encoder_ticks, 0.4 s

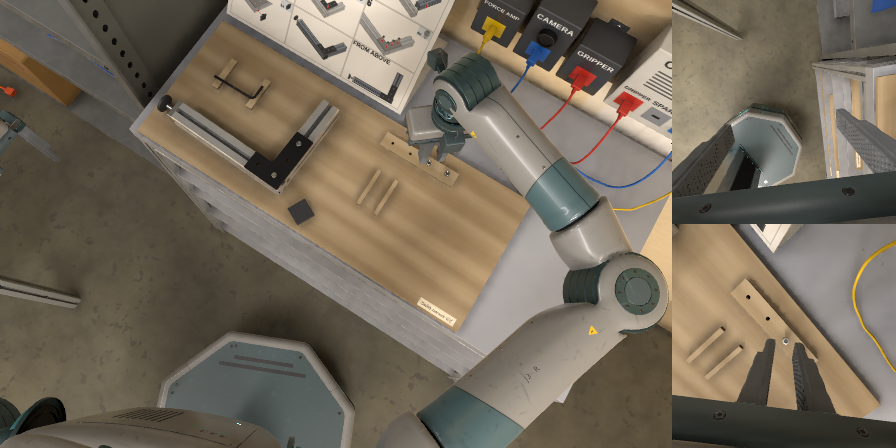R joints 87 49 -81 97 -91 97 -148, 627 -311 921, 0 0 -100, 29 -96 0, 23. L joints 90 64 -62 131 -71 111 -45, 421 331 1041, 0 0 -100, 91 -42 0, 128. Torso joints 639. Base. Camera 240 -182 1867, 24 2 -97, 15 -99 1
3036,2601,1127,3156,1009,3150,360,23,3073,2777,1344,3534,1244,3311,1537,128,639,0,0,2048

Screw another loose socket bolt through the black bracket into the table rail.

3015,2606,1121,3157,993,3129,314,23,3073,2777,1344,3534,1244,3311,1537,128,639,0,0,2048
